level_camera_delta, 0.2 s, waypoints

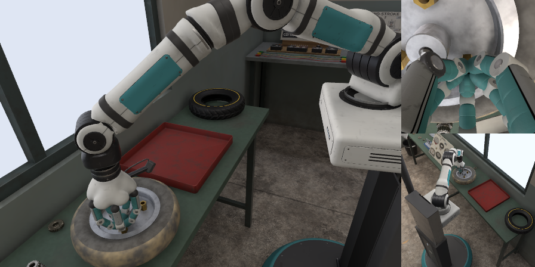R -219 514 466, 0 100 0, -29 0 -96, 4, tips 0 -10 145, 10 -4 145, 5 9 145, -7 8 145, -11 -5 145. Base. Camera 611, -3 51 86, 100 6 0

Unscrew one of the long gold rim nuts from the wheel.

R500508500501445500496t500510494i482506488m490484488r511487489l517507489 B500500500
